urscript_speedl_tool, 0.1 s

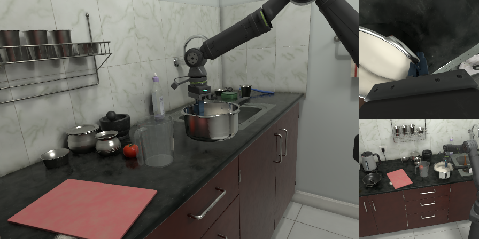R 60 275 979, 1 100 -3, -34 3 94, 3. Camera 528, -2 28 96, 100 8 0

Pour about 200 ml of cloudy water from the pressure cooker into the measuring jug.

speedl(in_tool([0.010, 0.021, -0.116, -0.15, 0.01, 0.17]), a=5)
rq_move(254)
